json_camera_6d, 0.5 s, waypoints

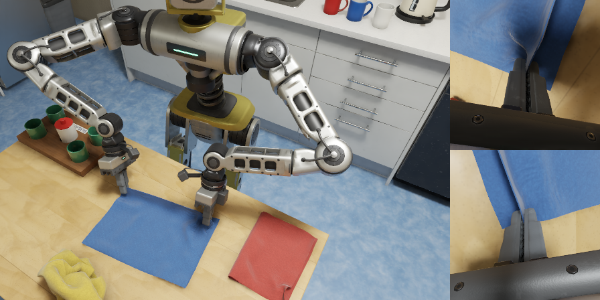R -313 121 1075, 10 92 38, -37 38 -84, 2. L -51 201 997, -14 88 46, 37 -38 85, 2. Base. Camera 1691, 1 -69 -72
{"right": {"position": [-0.313, 0.121, 1.075], "rotation": [0.923, 0.056, -0.381, -0.372, 0.384, -0.845], "gripper": 0.002}, "left": {"position": [-0.051, 0.201, 0.997], "rotation": [-0.918, -0.291, 0.269, 0.369, -0.383, 0.847], "gripper": 0.002}, "base": [0.000, 0.000, 0.000]}

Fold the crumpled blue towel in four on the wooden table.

{"right": {"position": [-0.313, 0.121, 1.074], "rotation": [0.923, 0.056, -0.380, -0.372, 0.383, -0.846], "gripper": 0.030}, "left": {"position": [-0.051, 0.202, 0.998], "rotation": [-0.918, -0.290, 0.270, 0.370, -0.382, 0.847], "gripper": 0.033}, "base": [0.000, 0.000, 0.000]}
